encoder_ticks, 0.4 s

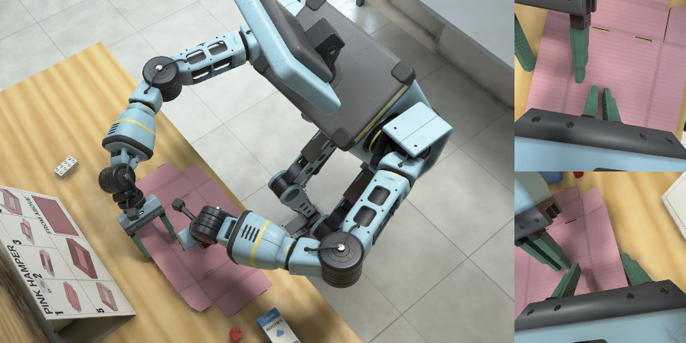R joints 120 20 -96 59 -48 59 -62, 650 -20 825, -3 70 -72, 100 -3 -7, 74. L joints 125 23 -98 88 -79 58 -31, 571 8 818, 6 -43 -90, -100 1 -7, 9. Torso joints 305. Base. Camera 828 610 2146, -33 -41 -85, -78 62 0
3412,2270,957,2715,1497,2722,1345,74,3475,2315,929,3044,1151,2708,1698,9,305,0,0,2048

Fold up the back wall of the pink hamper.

3403,2330,996,2800,1524,2694,1347,72,3462,2308,918,3035,1137,2696,1698,9,304,0,0,2048
